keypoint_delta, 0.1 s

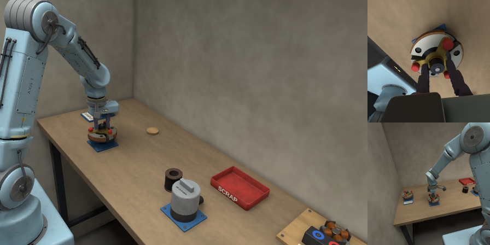R -277 547 985, 0 100 0, 88 0 47, 32. Camera 633, 4 46 89, 100 -9 0

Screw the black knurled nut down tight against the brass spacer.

R504499495516500482486500518
